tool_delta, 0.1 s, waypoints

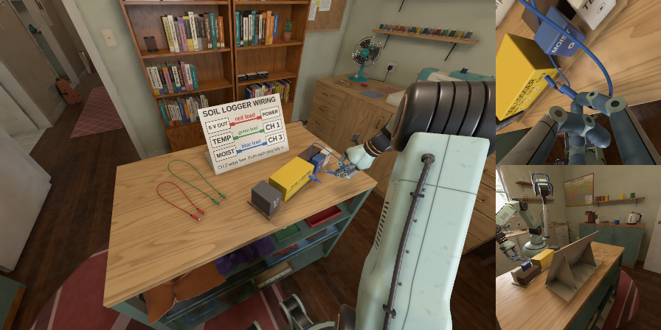R 359 514 537, -38 90 22, 75 44 -49, 12, tips 0 28 100, 6 2 144, -7 1 144. Base. Camera 1413, 0 66 75, 100 0 0

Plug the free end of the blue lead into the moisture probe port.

R513506511500504507488t500500500i491499495m508500496 B500500500
